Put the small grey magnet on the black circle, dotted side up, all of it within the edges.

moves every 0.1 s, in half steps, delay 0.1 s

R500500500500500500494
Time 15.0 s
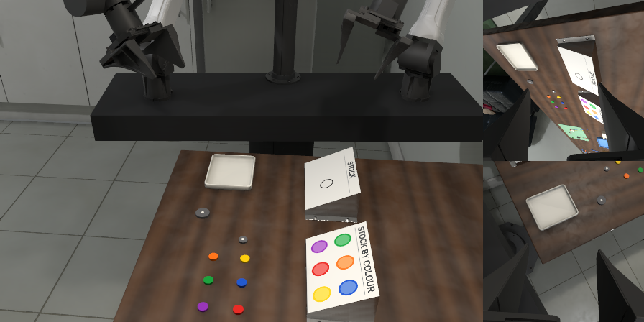C532 R466586465546583469447498415075 L554586472462587469591529469075

R504500489494492505500
R510500475484476513495
R521502456471458521500
R529504438458444528494
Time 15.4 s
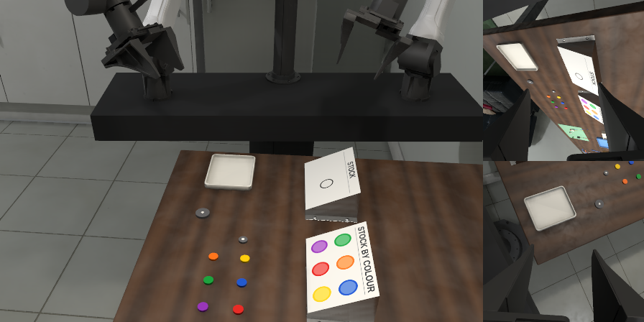C532 R467586463546583469454492412064 L554586472462587469591529469075

R537506426449434532500
R541506417442426536494
R544512413441422539500
R546516412441420539495
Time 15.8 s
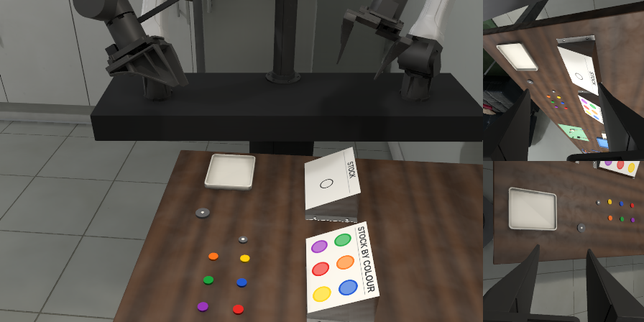C532 R473588452544582463495461408052 L554586472462587469591529469075

R545520411441422539500
R544522409440422537494
R544524409440422537500
R546526410441420539495
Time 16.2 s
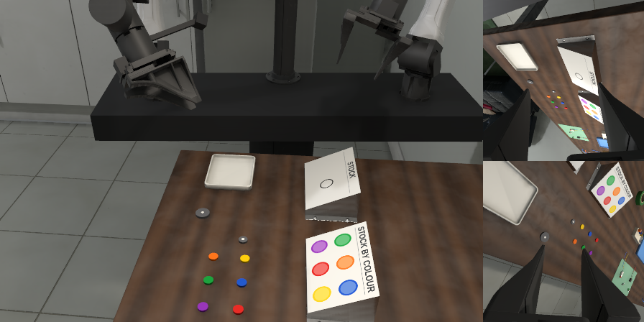C532 R480592438545578457544439435041 L554586472462587469591529469075

R546530412441422539500
R544536413441420539494
R545538415440420537500
R546542419440418537500
